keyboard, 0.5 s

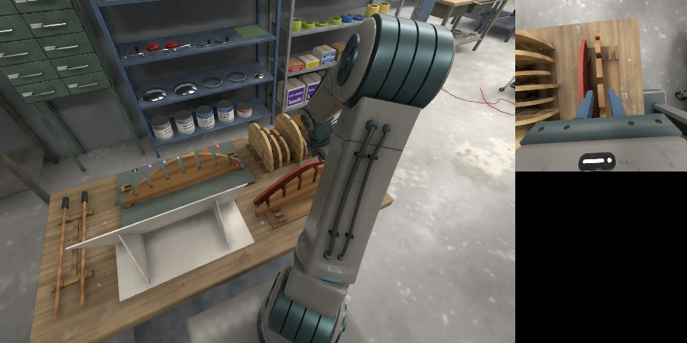R 226 571 568, 32 94 15, 42 0 -91, 28. Base. Camera 1610, 0 74 67, 100 0 0

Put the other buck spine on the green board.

> a2 f31
